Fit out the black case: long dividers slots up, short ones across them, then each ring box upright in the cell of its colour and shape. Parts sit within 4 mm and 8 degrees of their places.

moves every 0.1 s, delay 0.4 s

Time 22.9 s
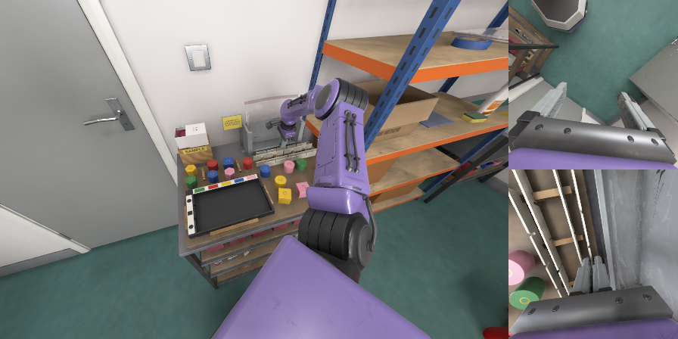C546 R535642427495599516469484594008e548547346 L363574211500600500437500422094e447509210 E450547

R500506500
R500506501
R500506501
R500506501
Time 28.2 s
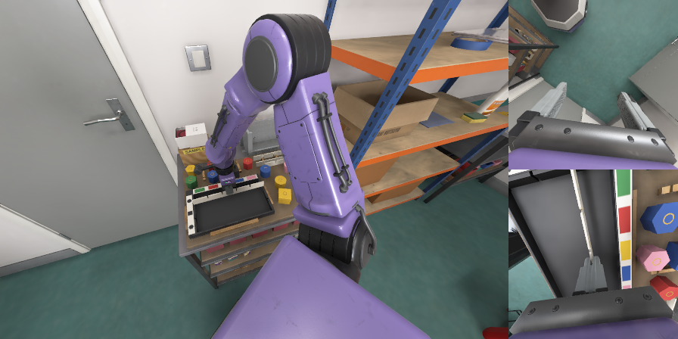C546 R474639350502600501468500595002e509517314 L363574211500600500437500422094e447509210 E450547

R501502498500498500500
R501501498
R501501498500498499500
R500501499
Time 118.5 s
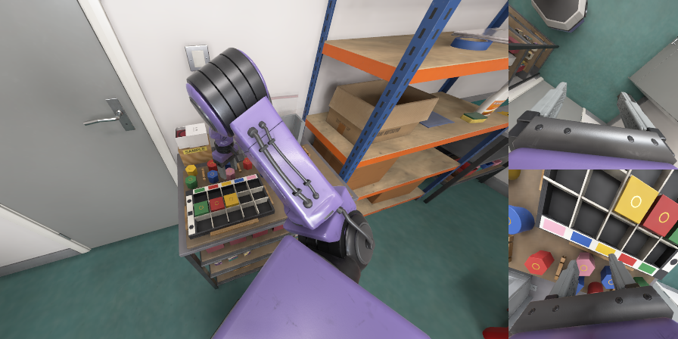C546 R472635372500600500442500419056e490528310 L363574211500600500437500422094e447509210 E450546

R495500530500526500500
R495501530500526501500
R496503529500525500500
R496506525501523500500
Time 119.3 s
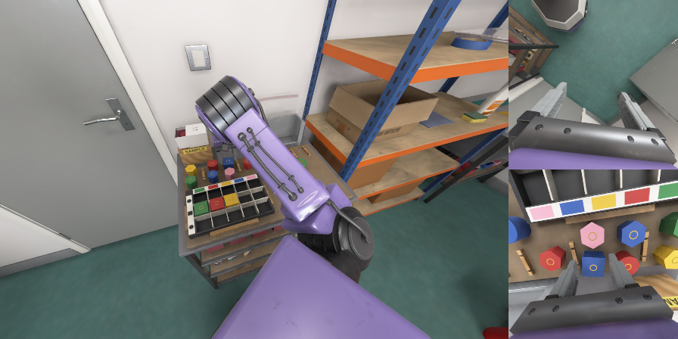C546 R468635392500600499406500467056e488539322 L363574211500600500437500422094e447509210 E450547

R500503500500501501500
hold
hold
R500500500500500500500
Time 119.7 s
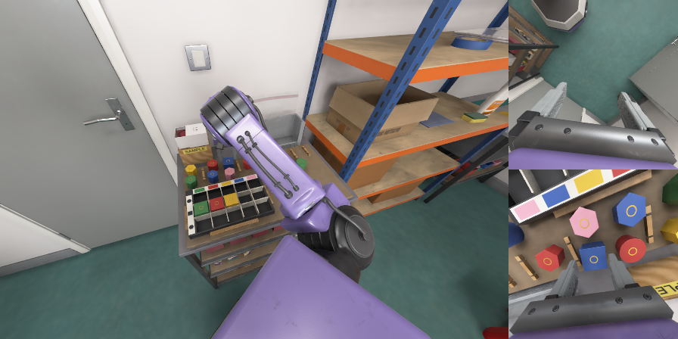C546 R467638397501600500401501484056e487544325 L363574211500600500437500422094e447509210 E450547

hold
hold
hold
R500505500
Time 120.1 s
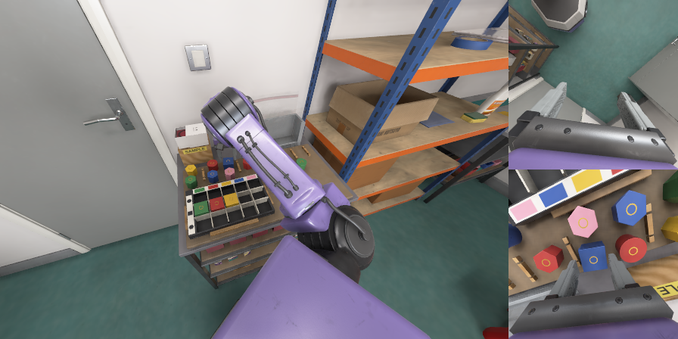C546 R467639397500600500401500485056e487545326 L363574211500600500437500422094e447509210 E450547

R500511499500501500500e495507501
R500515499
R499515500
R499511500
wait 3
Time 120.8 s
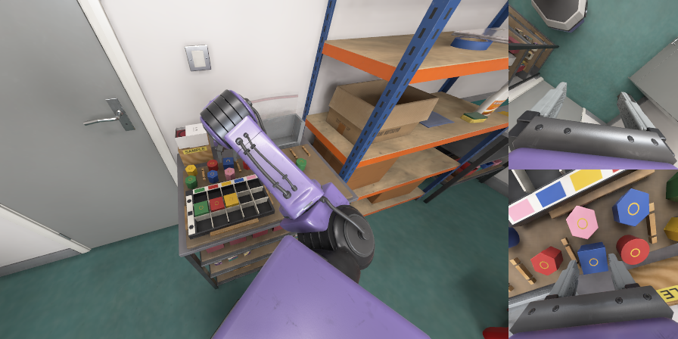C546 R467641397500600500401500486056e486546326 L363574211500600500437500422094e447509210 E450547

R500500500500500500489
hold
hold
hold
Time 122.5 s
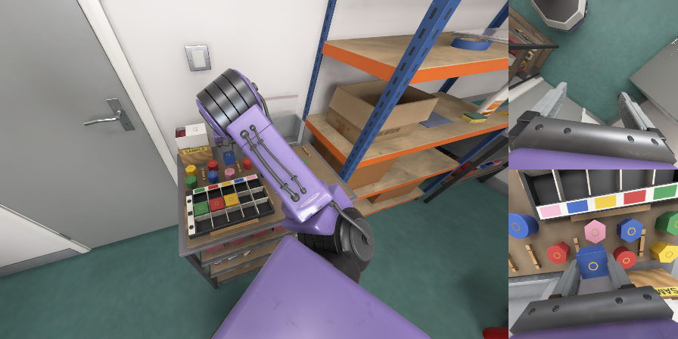C546 R470629391500600501408500460049e489535319 L363574211500600500437500422094e447509210 E450546

R512500473500475500500
R512500473500475500500
R511500473500475499500
R512500473500475499500
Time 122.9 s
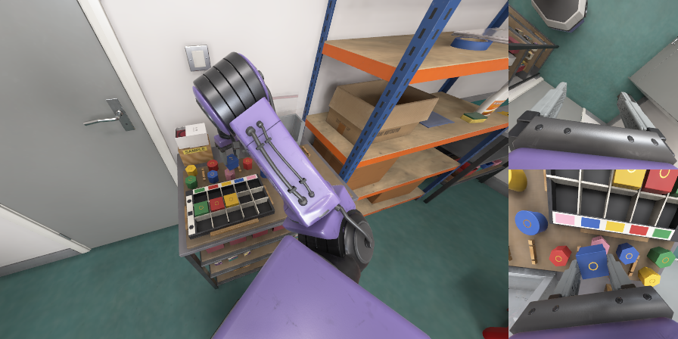C546 R473628383500600500421500439049e491529314 L363574211500600500437500422094e447509210 E450547

R511500473500474500500
R512500474499475500500e512486486
R512500473499475500500
R512500473499475500500
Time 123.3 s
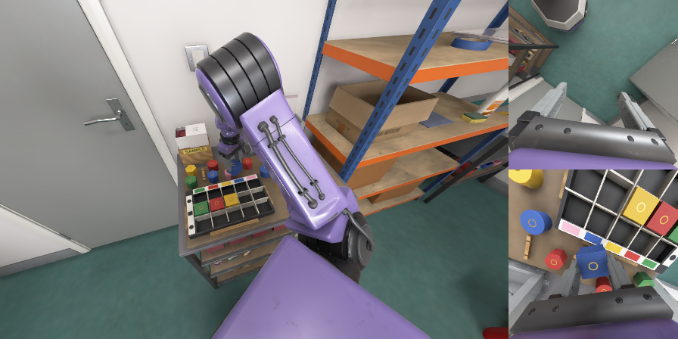C546 R477628375500600500441500419049e495523309 L363574211500600500437500422094e447509210 E450547

R512499473500475500500
R511499473500475500500
R512500473500475500500
R512501473500475500500
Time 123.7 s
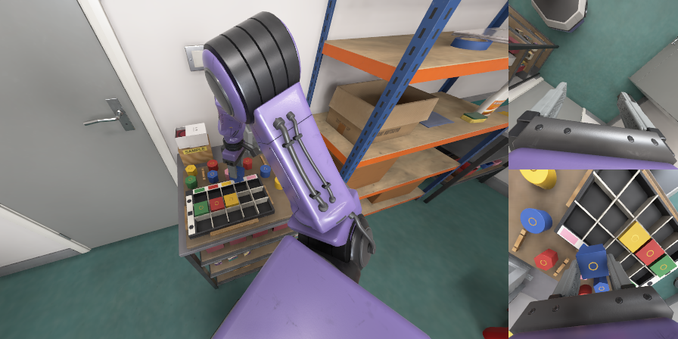C546 R482628365500600500469500405049e499518304 L363574211500600500437500422094e447509210 E450547

R512502474500475500500
R511503475500475499500
R509505478500477499500
R507508482500481500500
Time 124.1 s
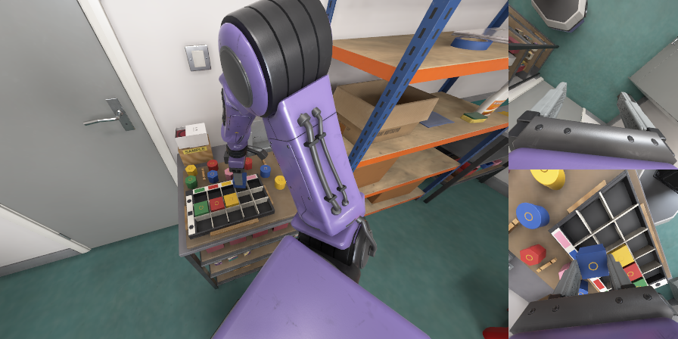C546 R485627358500600500494500400049e504514300 L363574211500600500437500422094e447509210 E450547

R505509488499487500500
R503509494
R501507498
hold
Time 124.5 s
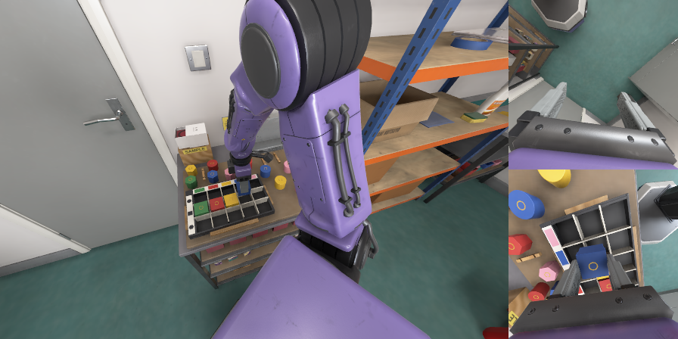C546 R489629349500600501524501403049e510510298 L363574211500600500437500422094e447509210 E450547

R500501500
hold
hold
hold
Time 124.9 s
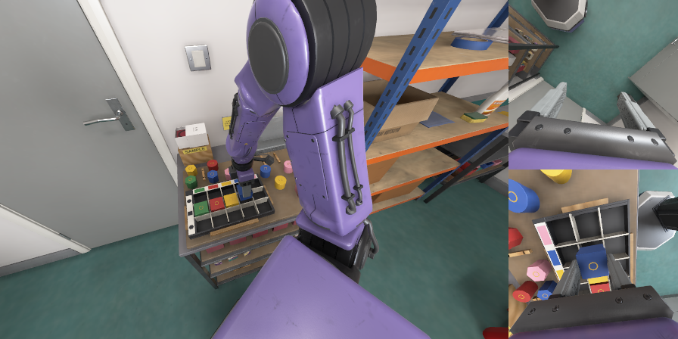C546 R490631346500600500533500405049e511510299 L363574211500600500437500422094e447509210 E450547

R500507500
R500515500
R500522500
R501525501501500500500e487510516
R501524501
R501521500
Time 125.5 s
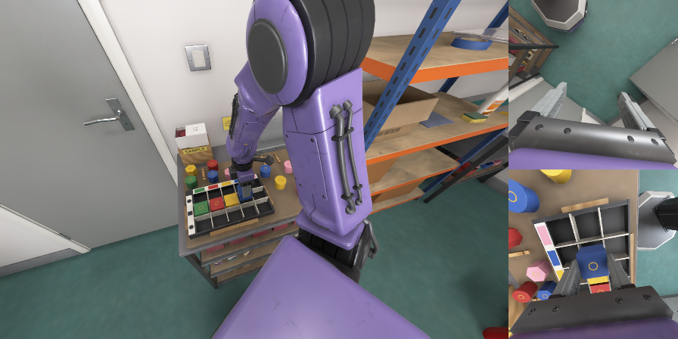C546 R490632346500600500532500405049e511510300 L363574211500600500437500422094e447509210 E450547

R500514500
R500508500
hold
hold
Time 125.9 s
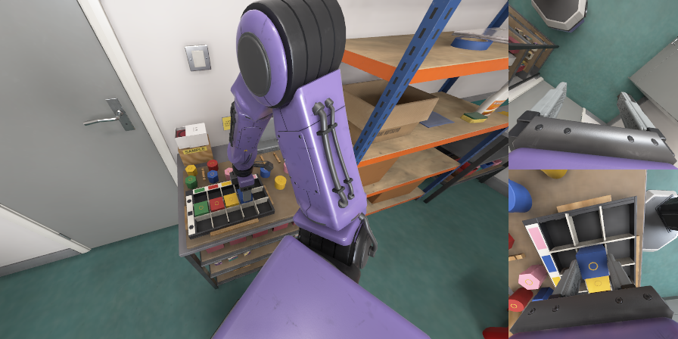C546 R490638347500600500532500405049e508514305 L363574211500600500437500422094e447509210 E450547

hold
R500500500500500500510
R500500500500500500507
hold
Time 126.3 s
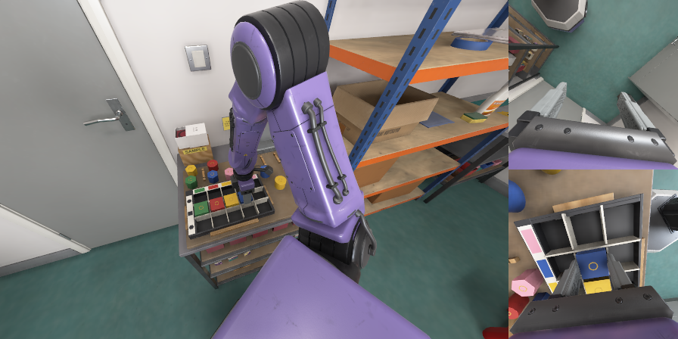C546 R490643347500600500532500405049e506515308 L363574211500600500437500422094e447509210 E450547

hold
R501494500
R503483500
R513477502500501500500
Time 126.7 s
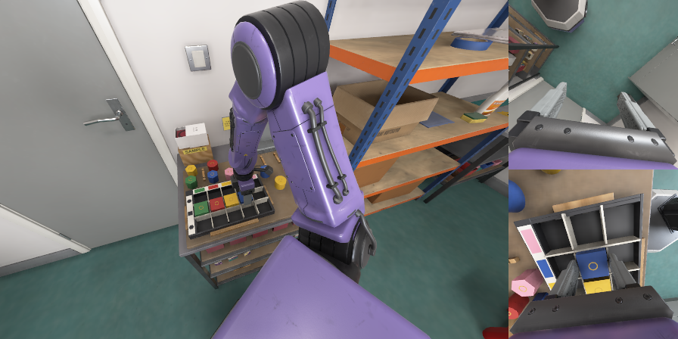C546 R490643347500600500532500405056e506515308 L363574211500600500437500422094e447509210 E450547

R530477505500502500500
R547484509500503500500
R560491511499504500500
R566497513499504500500
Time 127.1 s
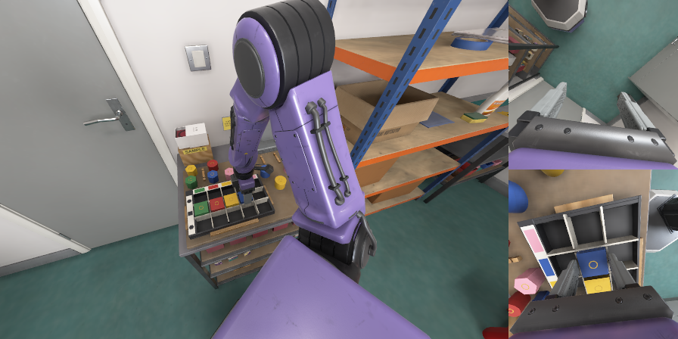C546 R491640347500600501532501405056e507514306 L363574211500600500437500422094e447509210 E450547

R569500513500505499500
R570500513500504499500
R570500512500505499500e529500510
R570501512500504499500e522503511
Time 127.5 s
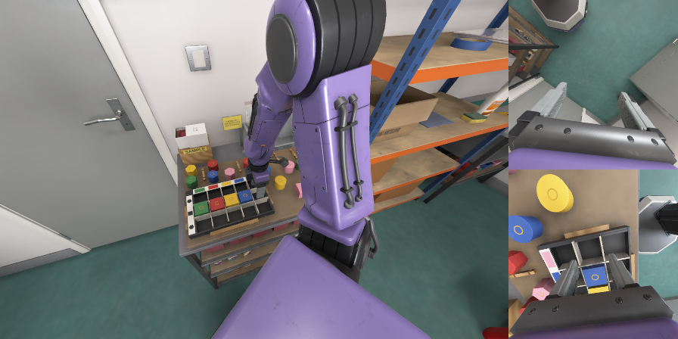C546 R505635350499600500529500404056e516510305 L363574211500600500437500422094e447509210 E450547

R571502513500504499500e513505512
R565504512500504499500e508507515
R555507510e505509518
R539509507500503499500e502509518
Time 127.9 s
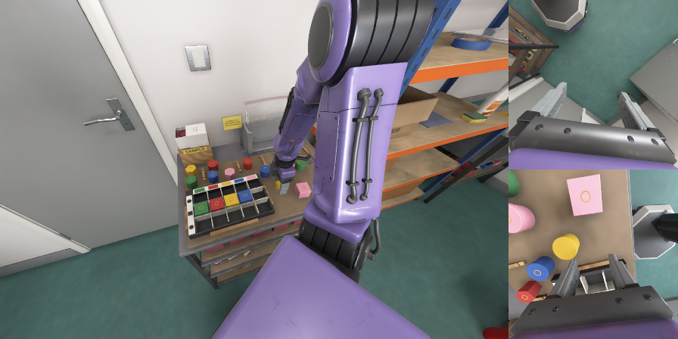C546 R527635354499600500524500403056e528510308 L363574211500600500437500422094e447509210 E450547

R522509505e499507515
R510507503501501499500e497505510
R502504501
hold
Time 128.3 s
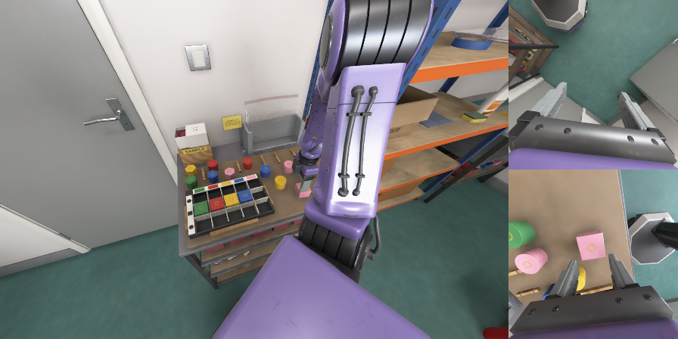C546 R547636358499600500521500402056e532511313 L363574211500600500437500422094e446509210 E450547

hold
R500500500
hold
hold
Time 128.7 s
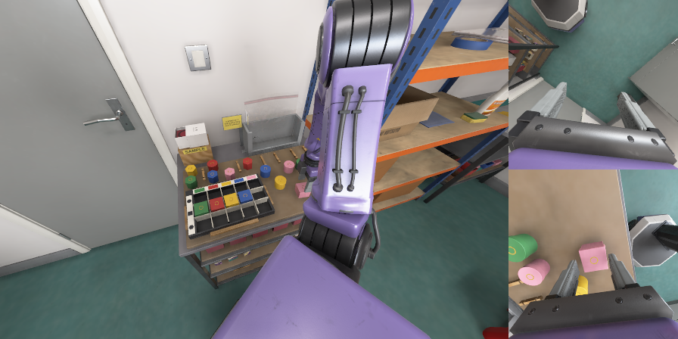C546 R550639359500600500519500402056e532513317 L363574211500600500437500422094e447509210 E450547

R500504499
R500509499
R500514499
R500516500
R500513500
hold
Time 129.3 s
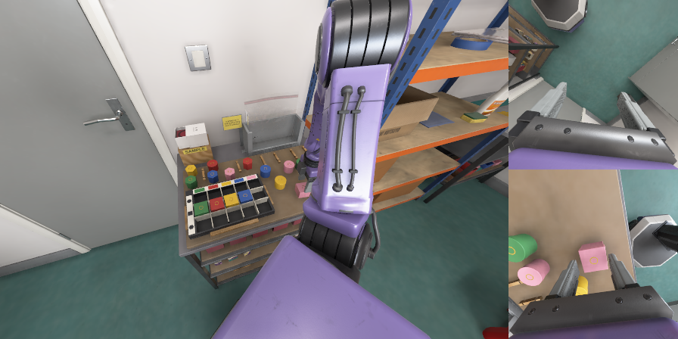C546 R550639359500600500519500402056e532513317 L363574211500600500437500422094e447509210 E450547

hold
hold
hold
R500500500500500500489
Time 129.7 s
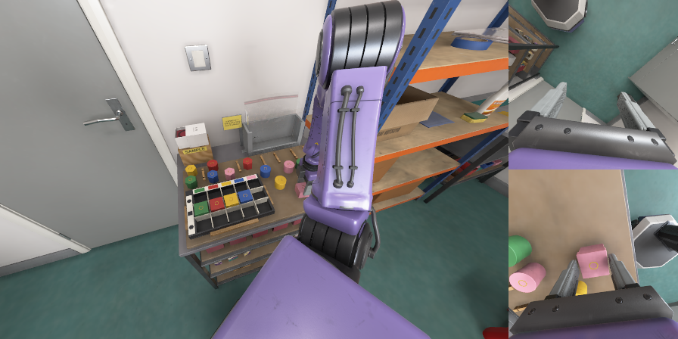C546 R550644358500600500519500402056e534515320 L363574211500600500437500422094e447509210 E450547

hold
hold
hold
R500492500
R500478500500500500495
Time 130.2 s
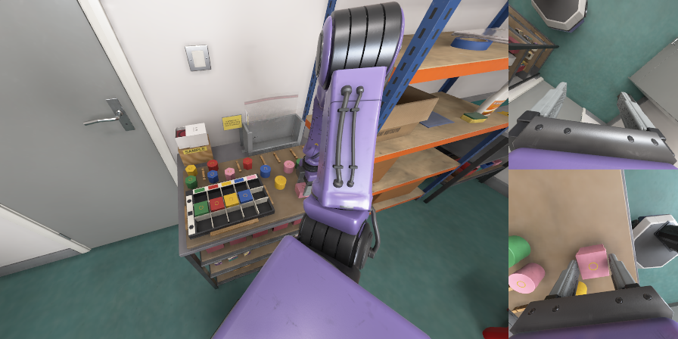C546 R550644358500600500519500402052e534516321 L363574211500600500437500422094e447509210 E450547

R494463499500499500500e478484471
R483455497500498500500e461484463
R466459494500497500500e450488461
R448471492499495500500e452493463
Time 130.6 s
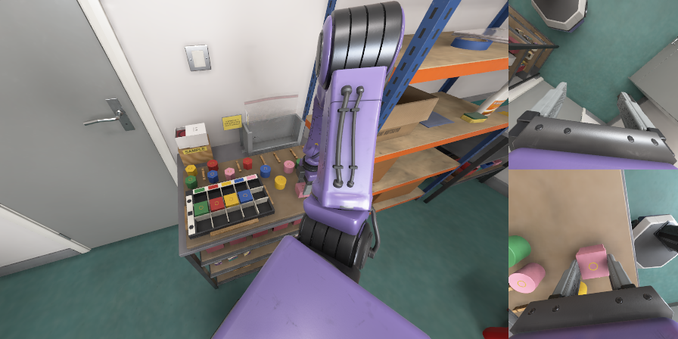C546 R550644358500600500519500402049e534516321 L363574211500600500437500422094e447509210 E450547

R436484491499495500500e459498467
R430494490499494501500e465500471
R428498489500495501500
R427500489500494501500
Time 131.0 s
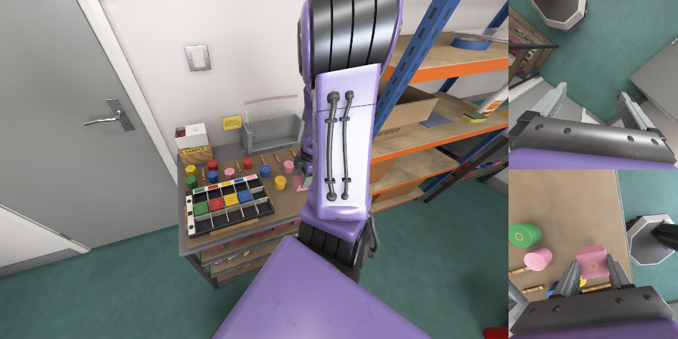C546 R546632358500600501521501402049e524511310 L363574211500600500437500422094e446509210 E450547

R432503490500495501500
R442508491499495501500
R459511494
R477512497
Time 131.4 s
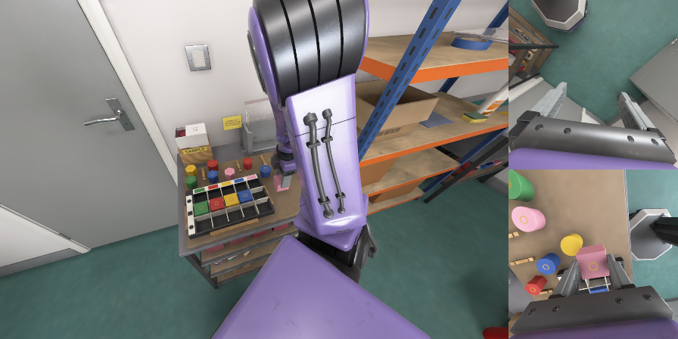C546 R522627354501600500527500404049e511510299 L363574211500600500437500422094e447509210 E450547

R490509499
R497506500
hold
hold
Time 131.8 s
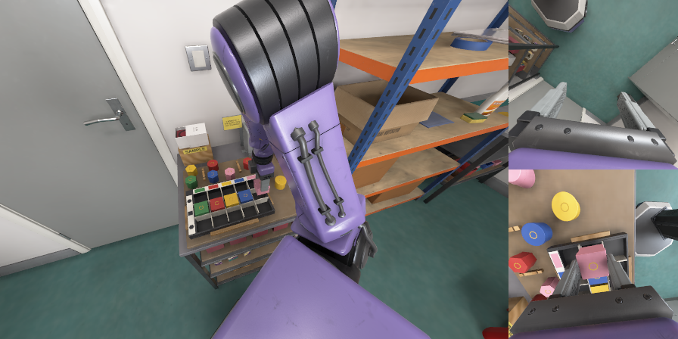C546 R505630351501600500532500405049e504512295 L363574211500600500437500422094e447509210 E450547

hold
hold
R500507500
R500515500501500499500
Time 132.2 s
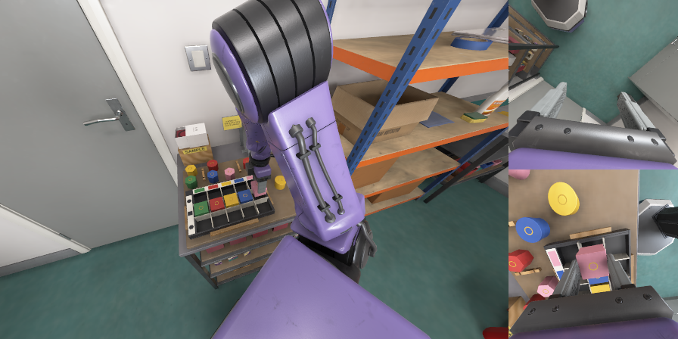C546 R503632351500600500532500405049e503513297 L363574211500600500437500422094e447509210 E450547

R500522500
R500524501
R501524500
R501521500
R501515500
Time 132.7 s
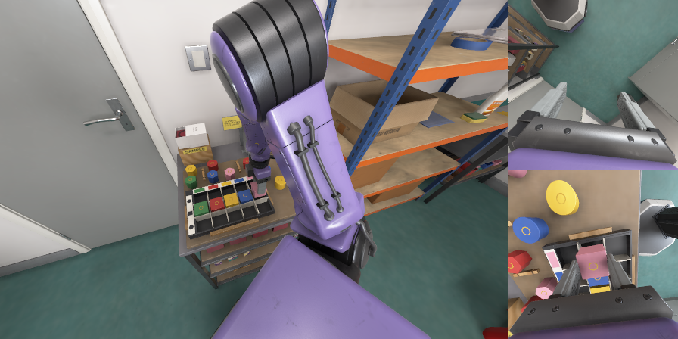C546 R503633351500600500532500405049e503514298 L363574211500600500437500422094e447509210 E450547

hold
hold
hold
R500500500500500500510
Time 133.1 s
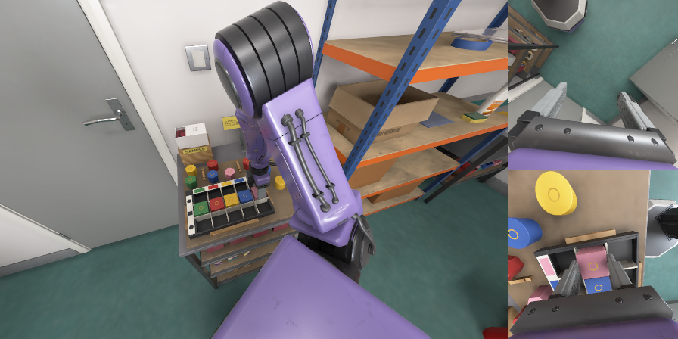C546 R504641351501600500532500405049e502516304 L363574211500600500437500422094e447509210 E450547

R500500500500500500507
hold
hold
R500498500
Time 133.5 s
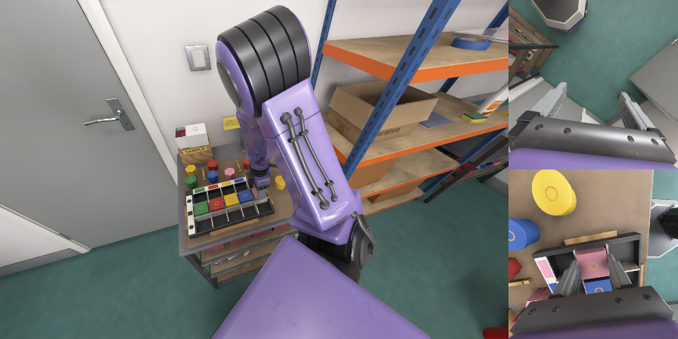C546 R504643352501600501532500405049e502517306 L363574211500600500437500422094e447509210 E450547

R501489501500501500500
R504480503500503500500
R515477512500508500500
R527480522500512500500
R539487533500517500500
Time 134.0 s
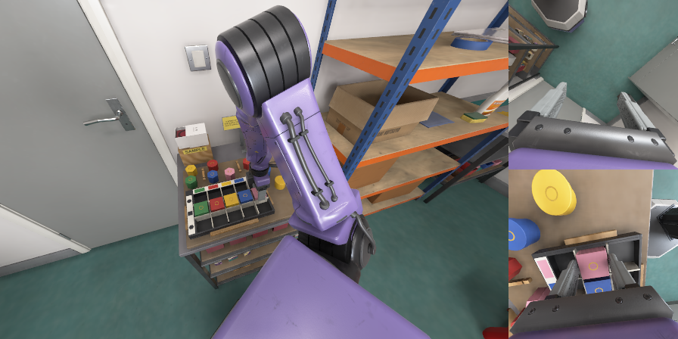C546 R504643352501600501532500405056e502517306 L363574211500600500437500422094e447509210 E450547

R546494540500519500500e512507529
R550499543499521500500e513511535
R551500544500521500500e514514537
R552500544500521500500e516515537
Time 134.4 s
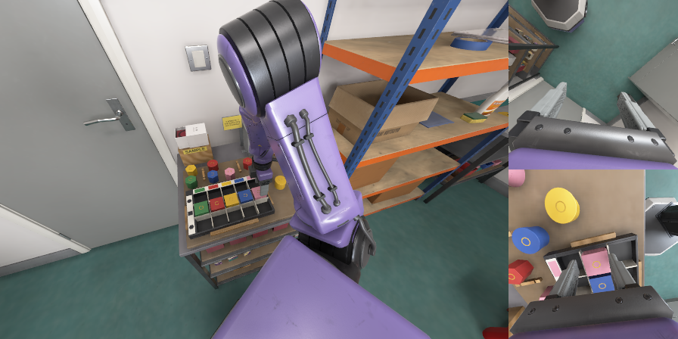C546 R507637355501600501526500403056e504515304 L363574211500600500437500422094e447509211 E450547

R552500544501521500500e517517536
R552500544501522500500
R552500544501522499500
R551500544500521499500
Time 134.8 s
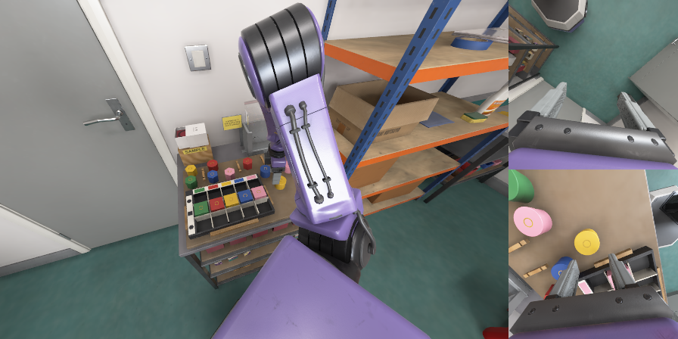C546 R522635368500600500504500400056e508517314 L363574211500600500437500422094e447509210 E450547

R550502543500521499500
R543505537500518500500
R534509528501515500500
R521510517501509500500e510516516
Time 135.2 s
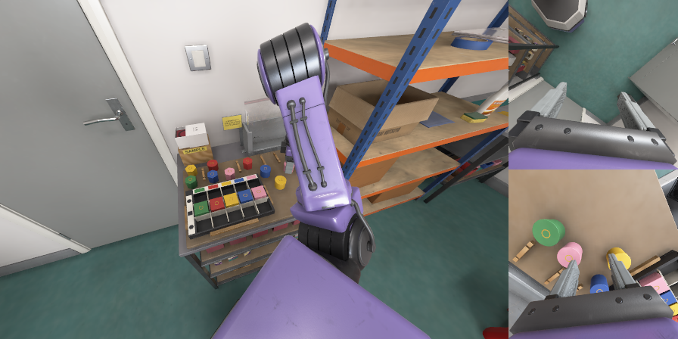C546 R538635382500600500480500402056e514523325 L363574211500600500437500422094e447509210 E450547

R510509508
hold
hold
R499501500
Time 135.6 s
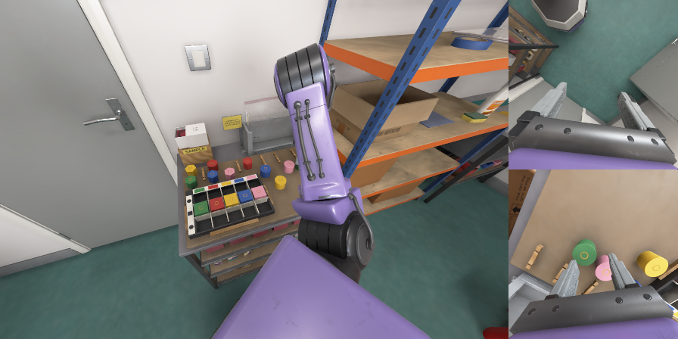C546 R553636395500600499460499408056e522530335 L363574211500600500437500422094e446509210 E450547

hold
hold
hold
R500505500
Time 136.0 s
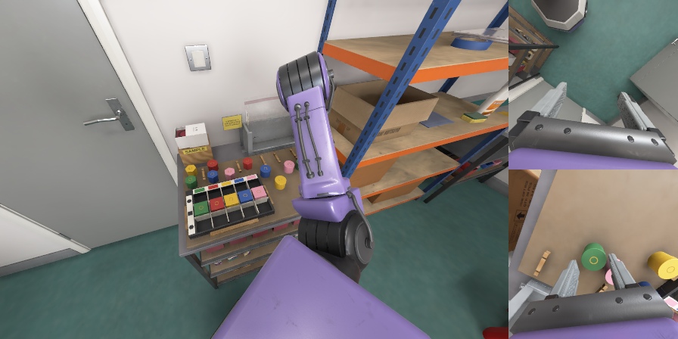C546 R555639397500600500456500410056e523533338 L363574211500600500437500422094e447509210 E450547

R500511500
R500515499
R499515500
R499510500
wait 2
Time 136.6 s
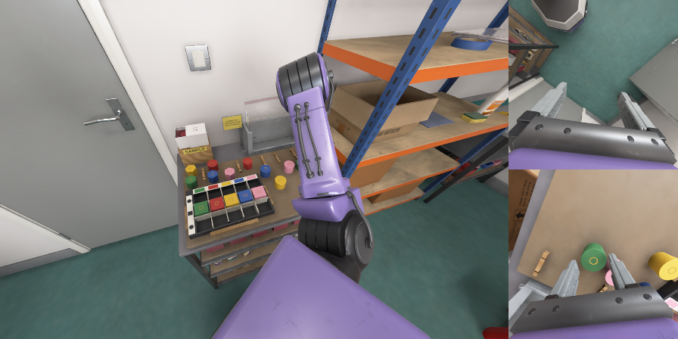C546 R555639397500600500457500410056e523534339 L363574211500600500437500422094e447509210 E450547

hold
R500500500500500500489
hold
hold
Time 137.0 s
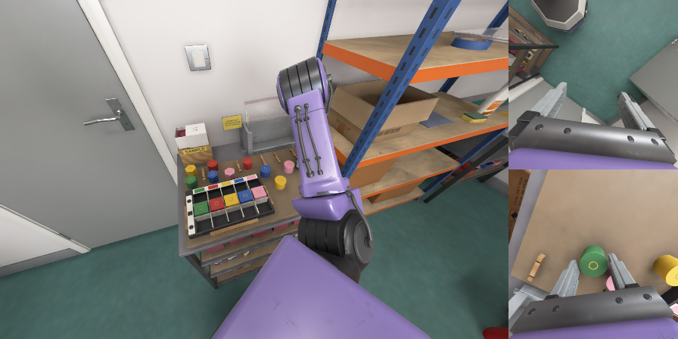C546 R555644397500600500456500410056e524536340 L363574211500600500437500422094e447509210 E450547

hold
R500498499
R500485499500500500495
R498470499500501500500
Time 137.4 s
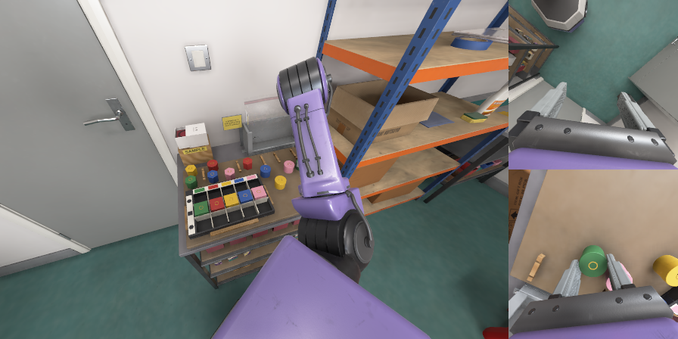C546 R555644397500600500456500410049e524536340 L363574211500600500437500422094e447509210 E450547

R488458495500502500500
R476455489500503500500e478475473
R459464481500505500500e468477469
R446477475499506500500e461481467
R436489471499506500500e459485466
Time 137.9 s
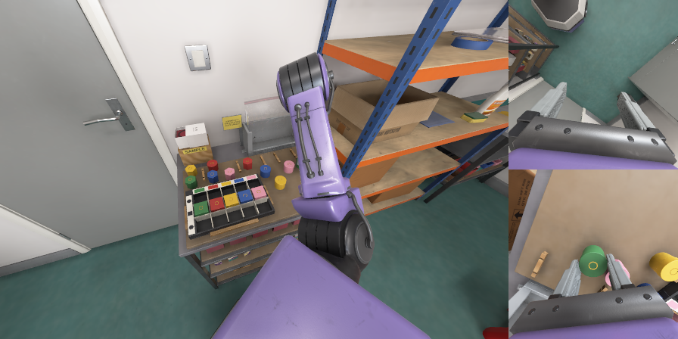C546 R555639396500600500456500410049e523534338 L363574211500600500437500422094e446509210 E450547

R432496470499507500500e460489465
R431500469499507500500e461493464
R431501468500507501500e463496463
R431501468500507501500
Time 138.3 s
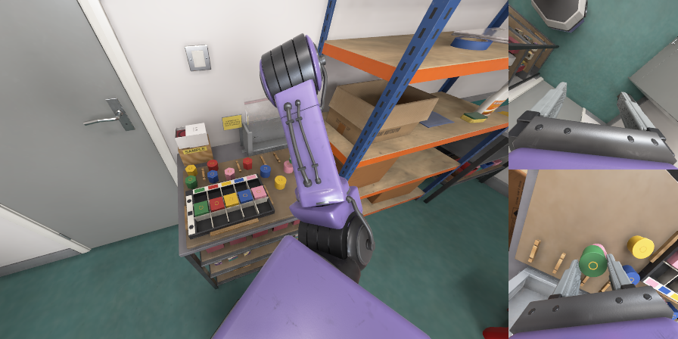C546 R542628391500600501451501413049e515526329 L363574211500600500437500422094e447509210 E450547

R431500469500507501500
R431500469499507501500
R431500469499506501500
R431501469499506500500e487497469
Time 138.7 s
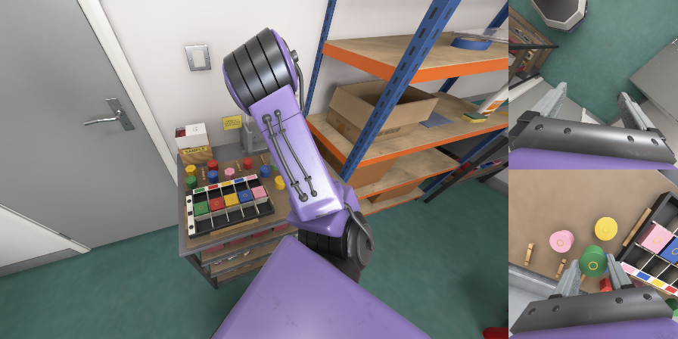C546 R520627381501600501445501417049e502523317 L363574211500600500437500422094e447509210 E450547

R431501469499507500500e496493475
R430501469500507501500e503491482
R430500469500507501500e505492487
R430500469500507501500e504494491
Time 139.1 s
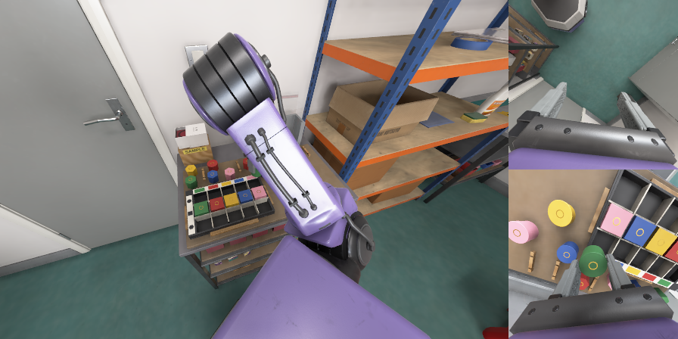C546 R498627371500600500439501421049e492523305 L363574211500600500437500422094e447509210 E450547

R430499469500506501500e503497496
R430500469500507501500e500500500
R432501470500506501500e498503504
R441504474499506501500e496506508
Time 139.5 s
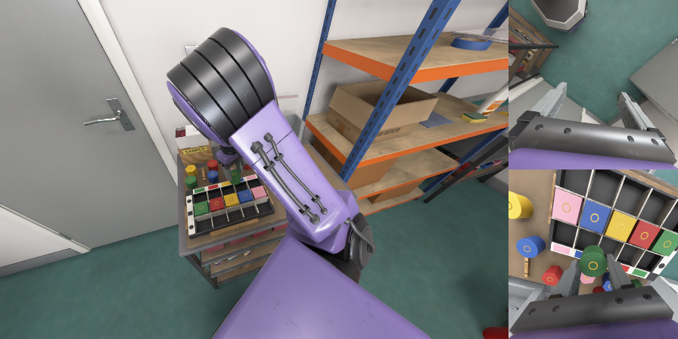C546 R476628361501600500433501426049e491521297 L363574211500600500437500422094e447509210 E450546

R453508479499505501500e496507512
R470510487e496507511
R485510493e497505508
hold
